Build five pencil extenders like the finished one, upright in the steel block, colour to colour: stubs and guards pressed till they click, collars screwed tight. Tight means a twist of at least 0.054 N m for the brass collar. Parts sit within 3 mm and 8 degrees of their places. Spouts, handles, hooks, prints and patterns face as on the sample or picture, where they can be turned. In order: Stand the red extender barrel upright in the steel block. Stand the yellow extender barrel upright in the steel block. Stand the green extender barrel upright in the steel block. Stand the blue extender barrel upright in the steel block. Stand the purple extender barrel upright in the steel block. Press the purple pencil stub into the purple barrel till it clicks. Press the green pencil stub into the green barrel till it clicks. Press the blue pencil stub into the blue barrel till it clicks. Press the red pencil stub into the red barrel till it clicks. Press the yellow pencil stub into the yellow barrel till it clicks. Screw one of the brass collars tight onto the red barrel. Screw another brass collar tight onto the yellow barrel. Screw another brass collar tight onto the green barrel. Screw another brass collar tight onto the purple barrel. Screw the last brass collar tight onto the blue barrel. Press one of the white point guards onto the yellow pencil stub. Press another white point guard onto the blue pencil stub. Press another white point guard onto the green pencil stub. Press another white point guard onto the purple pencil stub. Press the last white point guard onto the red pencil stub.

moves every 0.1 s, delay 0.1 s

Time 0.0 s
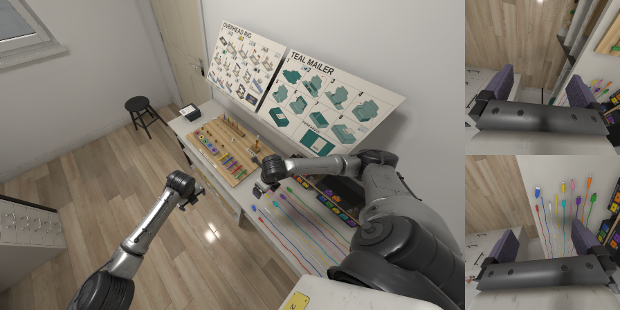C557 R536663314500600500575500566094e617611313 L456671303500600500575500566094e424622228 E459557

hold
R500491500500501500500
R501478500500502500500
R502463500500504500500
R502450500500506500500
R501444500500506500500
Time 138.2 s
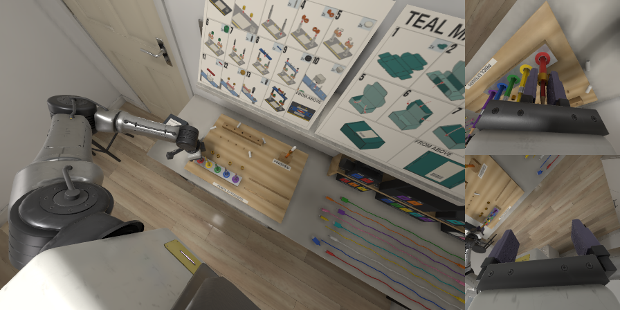C570 R589558213500600500550500413094e619550147 L460676315500600500477500597024e384598317 E537569

L500500500
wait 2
L500500500500475500500
L500500500500451500500e499501499
L500500499500443500500
L500500500500442500500
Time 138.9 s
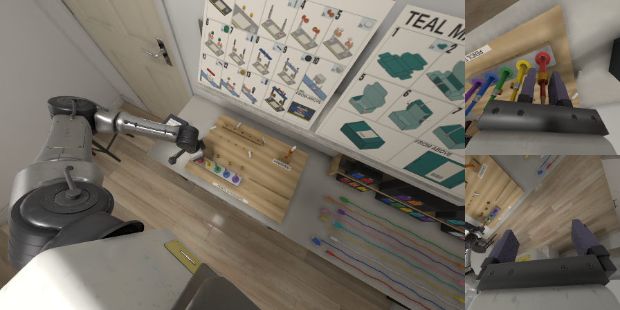C570 R589558213500600500550500413094e619550147 L460676315500600500444500583025e384599316 E537569

L500500500500441500500
L500500500500441500500
L500500500500441500500
L500500500500441500500
L500500500500442500500
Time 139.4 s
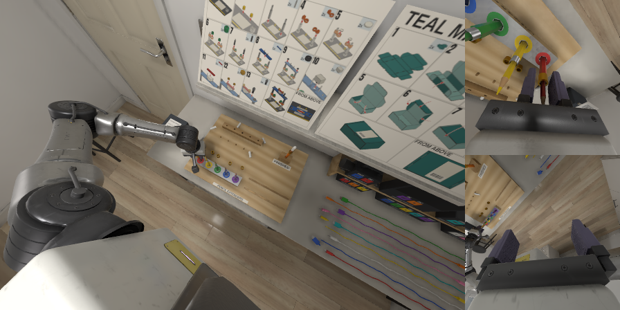C570 R589558213500600500550500413094e619550147 L460676315500600500401500488025e383601314 E537569

L500500500500442500500
L500500500500441500500
L500500500500441500500
L500500500500442500500
L500500500500442500500
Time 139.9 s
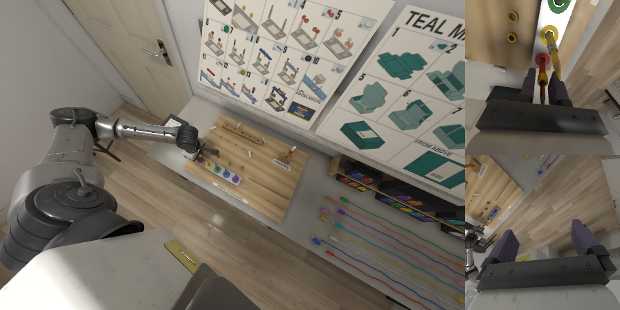C570 R589558213500600500550500413094e619550147 L460676315500600500467500406025e382605311 E537569

L500500500500442500500
L500500500500446500475
L500501499500466500500
L500501499500487500500
hold
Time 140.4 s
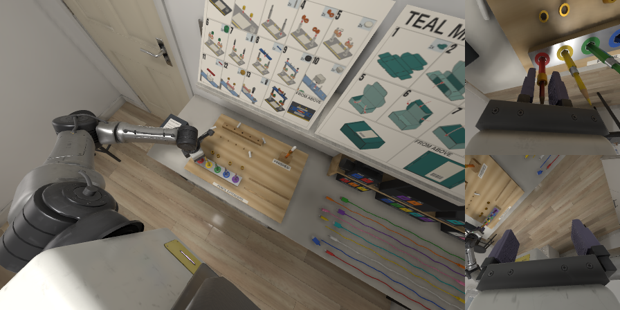C570 R589558213500600500550500413094e619550147 L460676315500600500557500418025e381609308 E537569

hold
hold
hold
hold
L500500500499524500500
L500500500499547500500
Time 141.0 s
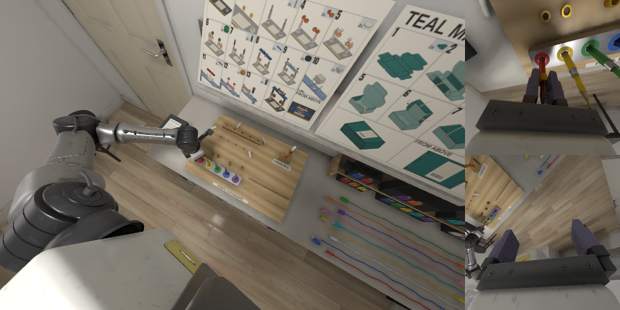C570 R589558213500600500550500413094e619550147 L460676315500600500555500416015e381609308 E537569

L500500500500554500500
L500500500500555500500
L500500500500555500500
L500500500500555500500
L500500500500555499500
